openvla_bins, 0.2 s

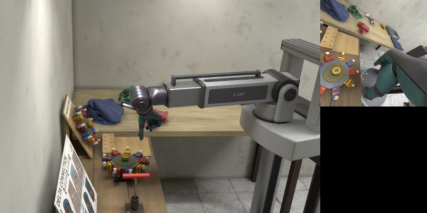R -57 109 1621, -7 92 40, 43 -33 84, 43, tips 15 5 122, 15 90 122, 7 37 87, -8 31 78, -18 32 70. Base. Camera 986, 7 -91 -40

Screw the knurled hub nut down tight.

135 122 122 130 118 123 118 128 128 128 128 128 128 128 128 128 128 128 128 128 128 128 128 128 128
